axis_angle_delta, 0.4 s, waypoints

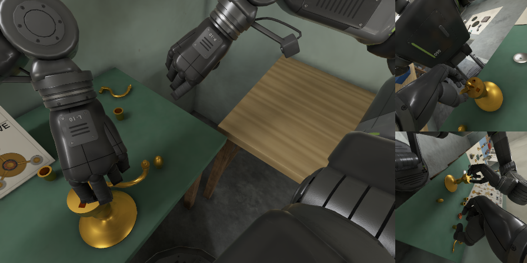R 388 -260 222, 42 0 -91, -25 96 -12, 13, tips 17 28 106, 17 67 107, 7 43 74, -10 40 66, -21 39 60. L 318 -29 177, -1 3 -100, 99 -17 -1, 21, tips 15 -28 125, 24 -64 125, 6 -64 125, -10 -41 65, -22 -39 58. Base. Head -39 45. Camera 134 -54 499, 42 -44 -79, -62 -78 10

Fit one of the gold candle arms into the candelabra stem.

right position: 0.0 0.0 0.0; gripper: 1.3; thumb: 0.0 0.0 0.0; index: 0.0 0.0 0.0; middle: 0.0 0.0 0.0; ring: 0.0 0.0 0.0; little: 0.0 0.0 0.0
left position: 1.6 -0.4 0.4; rotation: -0.76 -0.11 -0.64 2.3; gripper: 2.0; thumb: 0.0 -0.1 0.0; index: 0.0 0.0 0.0; middle: 0.0 0.1 0.0; ring: 0.0 0.1 0.1; little: 0.1 0.0 0.1
base: 0.0 0.0 0.0
